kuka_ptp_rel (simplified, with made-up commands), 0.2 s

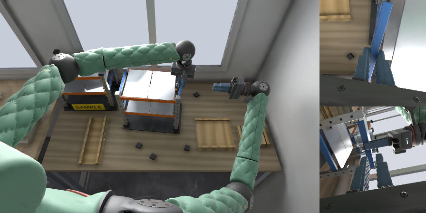R joints 22 33 8 82 122 -101 19, 754 -457 329, 0 100 0, 0 0 100, 13. L joints 82 -2 -88 73 -98 89 -113, 779 -293 310, -1 0 -100, 14 99 0, 11. Torso joints 911. Base. Camera 51 -285 1107, 58 9 -81, 11 -99 -3

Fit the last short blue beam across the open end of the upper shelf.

R: PTP_REL {A1 -0.01, A2 -0.07, A3 -0.04, A4 0.09, A5 -0.05, A6 0.09, A7 0.03}
L: PTP_REL {A1 -0.01, A2 0.14, A3 -0.01, A4 0.12, A5 0.00, A6 -0.01, A7 -0.02}
L: GRIP(0.0)
